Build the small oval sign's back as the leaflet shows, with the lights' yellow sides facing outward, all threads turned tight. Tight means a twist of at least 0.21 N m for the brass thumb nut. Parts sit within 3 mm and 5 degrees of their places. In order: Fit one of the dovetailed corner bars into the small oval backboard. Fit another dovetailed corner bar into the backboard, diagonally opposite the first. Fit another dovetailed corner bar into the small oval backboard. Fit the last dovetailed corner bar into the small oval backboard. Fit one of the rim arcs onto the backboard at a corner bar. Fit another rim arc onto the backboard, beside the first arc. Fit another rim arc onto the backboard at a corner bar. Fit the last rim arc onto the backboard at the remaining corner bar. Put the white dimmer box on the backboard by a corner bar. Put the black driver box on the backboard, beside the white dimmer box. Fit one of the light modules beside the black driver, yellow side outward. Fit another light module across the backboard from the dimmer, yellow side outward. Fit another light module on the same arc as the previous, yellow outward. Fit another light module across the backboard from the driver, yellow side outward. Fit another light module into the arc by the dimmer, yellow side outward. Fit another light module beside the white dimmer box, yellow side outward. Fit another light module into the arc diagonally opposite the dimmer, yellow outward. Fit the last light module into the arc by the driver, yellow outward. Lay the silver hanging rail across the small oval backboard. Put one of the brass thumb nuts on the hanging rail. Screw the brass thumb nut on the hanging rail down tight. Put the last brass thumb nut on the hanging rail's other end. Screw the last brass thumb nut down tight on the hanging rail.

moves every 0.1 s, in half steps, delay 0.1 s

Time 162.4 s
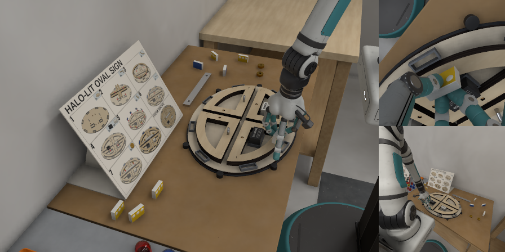C538 R569681474494599512416489553011t500489648i612464630m508512647r492512648l388464629e614528484

R522530508
R509522505500502497500
hold
hold
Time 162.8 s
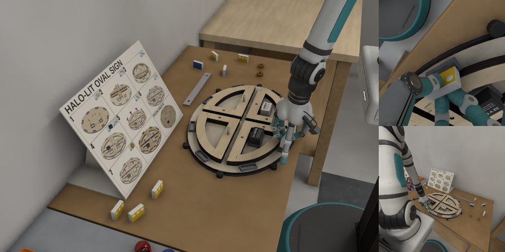C538 R572686475495599512417489555011t500489648i612464630m508512647r492512648l388464629e611530483

hold
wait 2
R495500503
hold
hold
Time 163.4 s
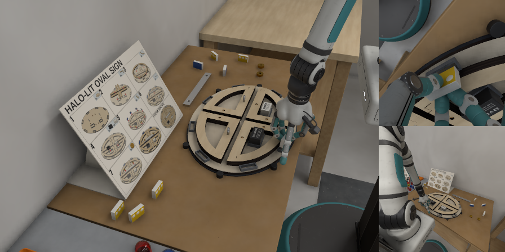C538 R572685475495599512417489555011t500489648i612464630m508512647r492512648l388464629e611529483

hold
R496502505498500499500
R495504506498500493500
R496508505499500492500
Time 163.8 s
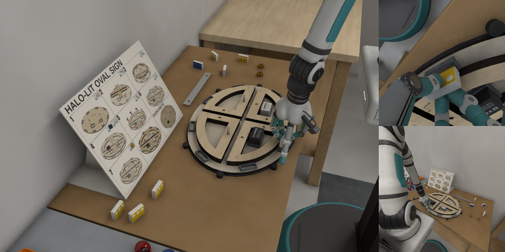C538 R572686475497599512417491555011t500489648i612464630m508512647r492512648l388464629e611530483

R497510503500500494500
R497512503
R497510503
R497510503
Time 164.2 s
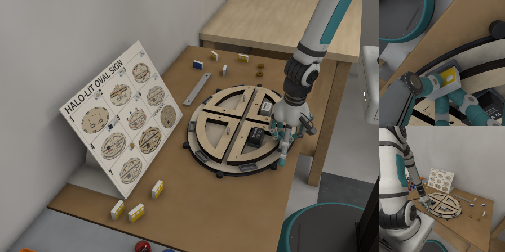C538 R572687475499599512417493555011t500489648i612464630m508512647r492512648l388464629e608531483

R497512503
R499512504
R499512504
R497508503
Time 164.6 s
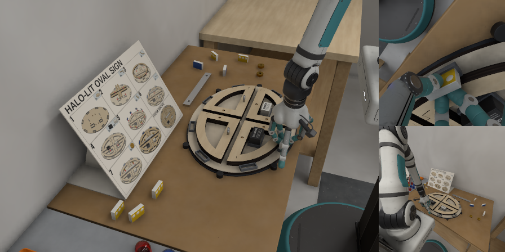C538 R572689475499599512417493555010t500488648i612464630m508512646r492511647l388464629e606532482

Rt500502498m501500500r500500499
Rt500503498m501500501r500501499
Rt500506496m502499501r500502498
Rt500508495
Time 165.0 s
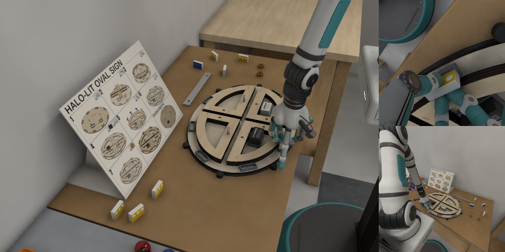C538 R572690475499599512417493555012t500487648i612464630m508512646r491512646l388464629e606533482

Rt500504498i501500499m501500501r500500499
Rt500499501i501500500m500500499r500499501
Rm500501500
Rt500499500m501501500r499500501
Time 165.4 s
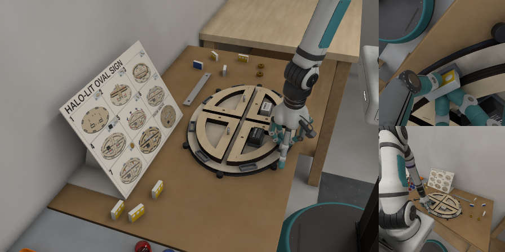C538 R572690475499599512417493555013t500486648i611464631m508512646r491512646l388464629e606533482

R499502504t500499499i500500501m501502500
R499500504t500499499i500499500m502502500r498502500
R498484506t500495499m504506500r496505500
R496460507t500492499i500499500m506508500r495506500
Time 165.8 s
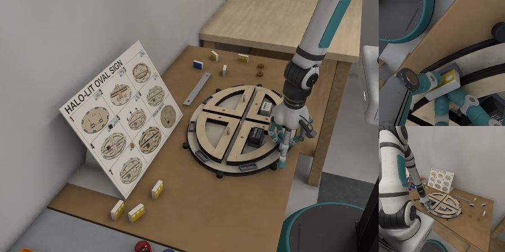C538 R572688475499599512417493555017t500484647i611464631m509514646r490514646l388464629e608532483

R491448529498498499500t500494499i502500499m504505500r497504500
R481452565498496499500i502500498m502502501r499501500
R469466597498494499500m500499501
R463484616498490499500t500501500
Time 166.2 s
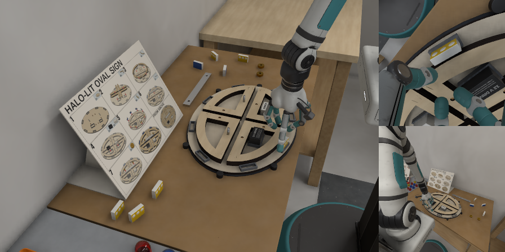C538 R568678487499599510415494553028t500478646i611464631m513519646r487517646l388464629e616527491

R461496625497488497500i503499497
R461502625497488497500
R461504625498488499500
R461504625498488499500
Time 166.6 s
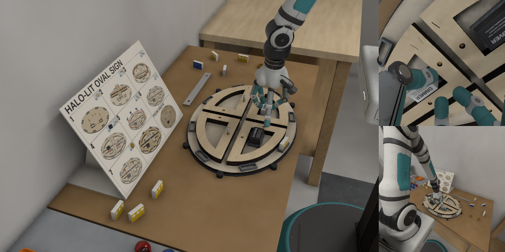C538 R561677513499600507411496545026t500479646i611464631m513518647r487517646l388464629e612529503

R461504625498486499500
R462504626498484499500
R462504626498486499500
R461504625498486499500
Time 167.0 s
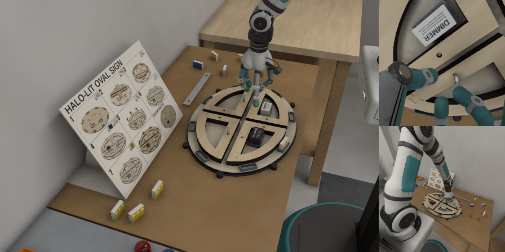C538 R553677540499600505407498536026t500479646i611464631m513518647r487517646l388464629e607534515

R461504625498486499500
R461504625497486500500
R461504625497486500500
R462504626500488500500
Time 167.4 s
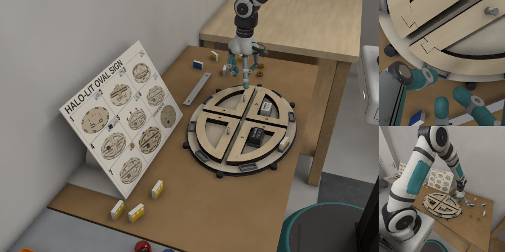C538 R545677566499600502403499525026t500479646i611464631m513518647r487517646l388464629e602542529

R463506622500490500500
R465510613500490500500
R469520600500492500500
R475530581500494500500
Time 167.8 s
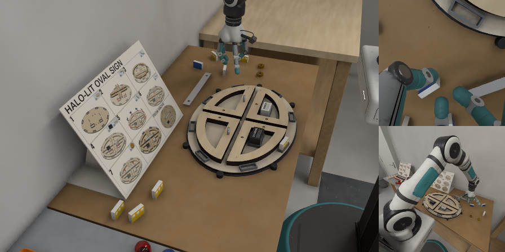C538 R538679590500600501402500518026t500479646i611464631m513518647r487517646l388464629e598554541

R481538558500496500500
R488540535
R493532518
R496518507
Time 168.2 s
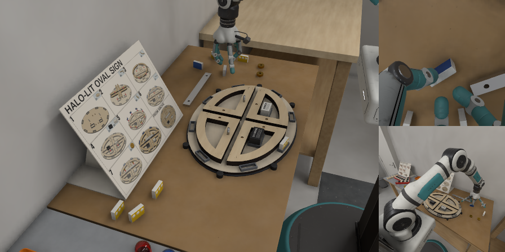C538 R536686598500600500401500516026t500479646i611464631m513518647r487517646l388464629e595563547

hold
hold
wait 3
R497506503
hold
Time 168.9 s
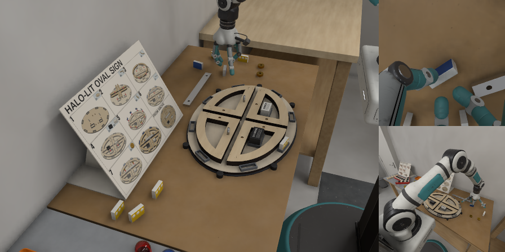C538 R536686598500600501401499516026t500479646i611464631m513518647r487517646l388464629e595563547

hold
hold
R497512503497500500500
R497522503
R497528503
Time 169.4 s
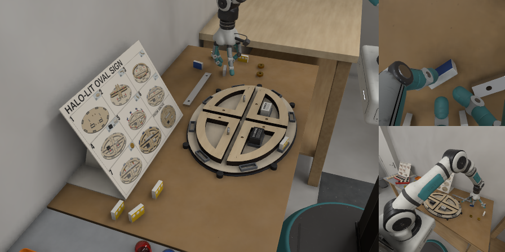C538 R536688598499600500401499516026t500479646i611464631m513518647r487517646l388464629e594565547

R497526503
R497522503
R497516503
hold
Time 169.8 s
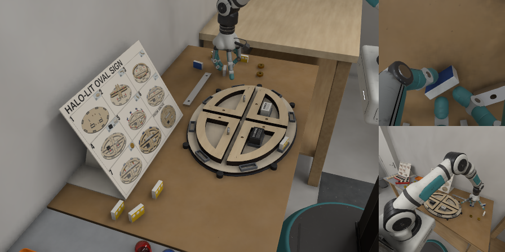C538 R536692598499600500401500516026t500479646i611464631m513518647r487517646l388464629e593567548

R497506503
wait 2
Rt500511500m496494500r505494500
hold
Rr504495500
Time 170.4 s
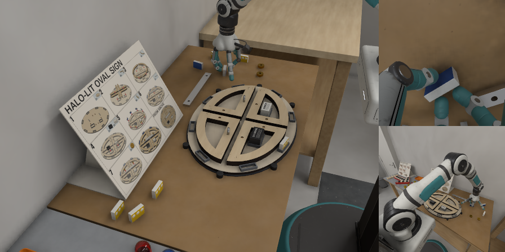C538 R536692598499600500401499516020t500484647i611464631m511516647r489515647l388464629e593567548

hold
Rt500505499m497496499r502497499
Rt500507498m496494498r503496498
Rt500508497m495493497r504495498
Rt500509496m495492496r505493497
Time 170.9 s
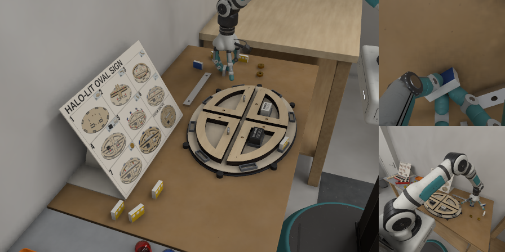C538 R536692598499600500401499516012t500489648i611464630m509513648r491513647l388464629e593567548

Rt500509494m495491494r505492496
Rt500510493m495490494r505491495
hold
hold
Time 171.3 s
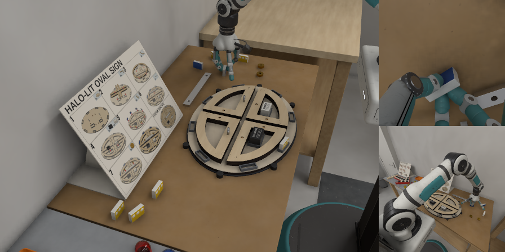C538 R536692598499600500401499516011t500489647i612464630m509512647r492512647l388464629e593567548

R497486500500502500500
R494466492500504500500
R485456466500510500500
R475460434498516499500
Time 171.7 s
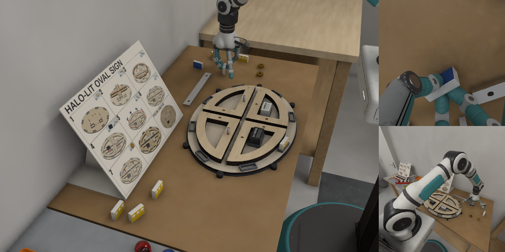C538 R535687596499600500402499519011t500489647i612464630m509512647r492512647l388464629e594562545

R465474409498522499500
R460490394500526500500
R459500388500528500500
R459502388498528499500
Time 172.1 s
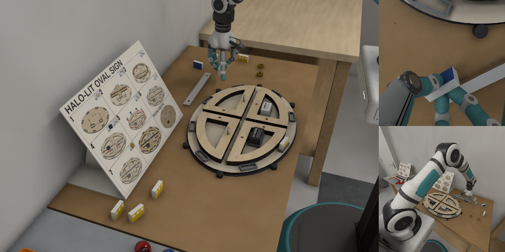C538 R528682575499600501406499535011t500489647i612464630m509512647r492512647l388464629e592555533

R463504393497526500500
R465506400499524502500
R470510416499518502500
R474512432498512499500
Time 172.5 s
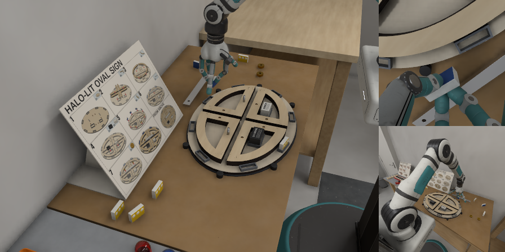C538 R520682552499600501415499552011t500489647i612464630m509512647r492512647l388464629e588552523

R480516453498508499500
R485520468
R493516486499502502500
R497508497
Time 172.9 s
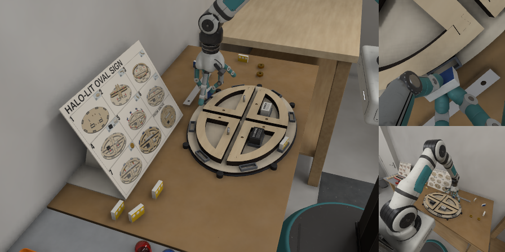C538 R517685542500600500418499557011t500489647i612464630m509512647r492512647l388464629e586554520

hold
hold
hold
R497506503
R497510503501502498500
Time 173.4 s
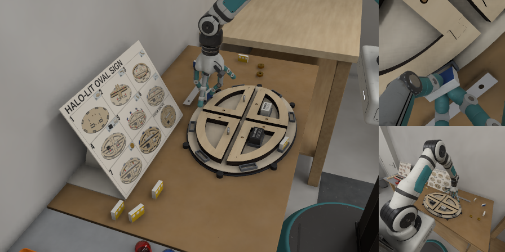C538 R517685542499600500418499557011t500489647i612464630m509512647r492512647l388464629e586554520

R497512503
R497512503
R497512503
R497512503
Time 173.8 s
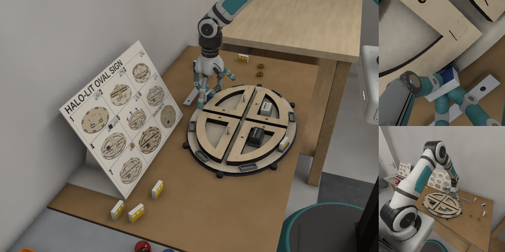C538 R517687542500600501418499558011t500489647i612464630m509512647r492512647l388464629e585555520

R497512503
R499512502
R500512503
R500512503
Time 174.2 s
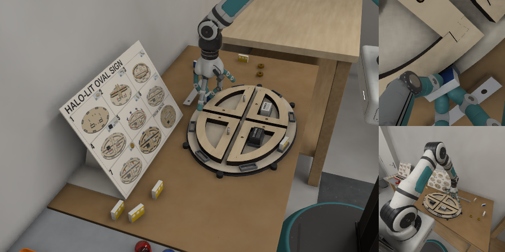C538 R517689542499600501418499558011t500489647i612464630m509512647r492512647l388464629e584556520

hold
R497506503
hold
R497506503500500500500
